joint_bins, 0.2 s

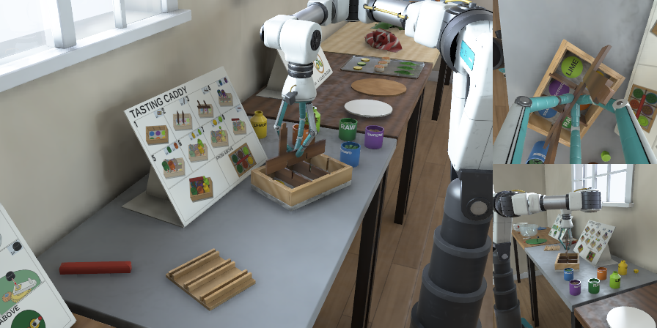R joints 96 55 -99 120 -90 85 -74, 395 -171 114, 1 0 -100, 75 -66 1, 0, tips 0 -8 199, 2 4 198, -5 4 197. Torso joints 394. Base. Camera 321 1087 693, 14 -89 -44, -99 -16 0

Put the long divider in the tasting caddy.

126 134 127 131 125 127 125 34 128 128 128 128 128 128 128 128 128 128 128 128 128
